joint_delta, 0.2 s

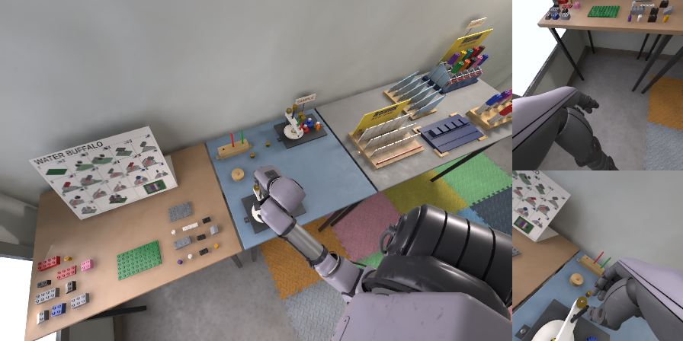R joints -15 -1 128 -21 -74 29, 384 -325 208, 10 -3 -99, 86 -51 11, 18, tips 15 30 124, 22 64 125, 5 64 125, -11 40 66, -27 37 59. L joints -62 26 133 20 -56 35, 77 288 92, -41 -34 -84, -86 -17 49, 96, tips 15 12 123, 26 -105 124, 5 -106 125, -16 -106 122, -40 -102 103. Torso joints 580. Base. Head -53 60. Camera 200 -53 895, 30 -40 -87, -80 -60 0

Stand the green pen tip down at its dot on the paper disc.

R510517495513493506501t500499500i500501500m500500500r500500500l500500500 L500500501500499500500 B500500500
